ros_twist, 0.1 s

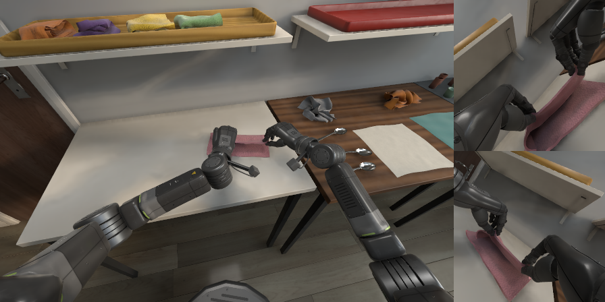R 626 -62 65, 41 45 -79, 63 49 60, 0, tips 17 38 126, 23 51 126, 9 51 127, -12 47 122, -28 49 109. L 613 78 65, 66 11 -74, -75 11 -65, 0, tips 14 -41 125, 20 -52 126, 5 -50 125, -12 -47 122, -28 -49 110. Base. Head 8 42. Camera 122 11 542, 67 10 -74, 14 -99 -1

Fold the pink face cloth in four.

right_twist: {linear: {x: 0.008, y: 0.008, z: 0.014}, angular: {x: 0.00, y: 0.00, z: 0.00}}
right_gripper: {position: 0.000}
right_thumb: {thumb_x: 0.000, thumb_y: 0.000, thumb_z: 0.000}
right_index: {index_x: 0.000, index_y: 0.000, index_z: 0.000}
right_middle: {middle_x: 0.000, middle_y: 0.000, middle_z: 0.000}
right_ring: {ring_x: 0.000, ring_y: 0.000, ring_z: 0.000}
right_little: {little_x: 0.000, little_y: 0.000, little_z: 0.000}
left_twist: {linear: {x: 0.018, y: 0.010, z: 0.037}, angular: {x: 0.00, y: 0.00, z: 0.00}}
left_gripper: {position: 0.000}
left_thumb: {thumb_x: 0.000, thumb_y: 0.000, thumb_z: 0.000}
left_index: {index_x: 0.000, index_y: 0.000, index_z: 0.000}
left_middle: {middle_x: 0.000, middle_y: 0.000, middle_z: 0.000}
left_ring: {ring_x: 0.000, ring_y: 0.000, ring_z: 0.000}
left_little: {little_x: 0.000, little_y: 0.000, little_z: 0.000}
cmd_vel: {linear: {x: 0.000, y: 0.000}, angular: {z: 0.00}}
head: {pan: 0.00, tilt: 0.00}
